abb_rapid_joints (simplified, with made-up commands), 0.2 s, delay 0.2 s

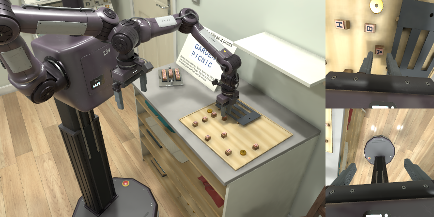R joints 160 21 -113 126 -51 54 -159, 306 -29 426, 0 0 -100, 0 -100 0, 110. L joints 87 71 -118 81 -59 3 82, 432 495 56, 0 0 -100, 32 95 0, 30. Torso joints 822. Base. Camera 887 -610 1004, -48 62 -62, 81 59 -4
T_ROB_R: MoveAbsJ [159.8,21.2,-113.2,125.8,-50.6,54.3,-159.0], v10, fine, tool0;
T_ROB_R: g_MoveTo 110.0;
T_ROB_L: MoveAbsJ [86.7,71.5,-118.0,80.8,-58.8,3.5,82.1], v10, fine, tool0;
T_ROB_L: g_MoveTo 29.9;
Set_torso [821.8];
Set_base [0.0,0.0,0.0];

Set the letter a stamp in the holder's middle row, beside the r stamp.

T_ROB_L: MoveAbsJ [83.8,69.8,-118.3,78.8,-55.9,4.0,81.7], v60, fine, tool0;
Set_base [0.0,0.1,0.0];
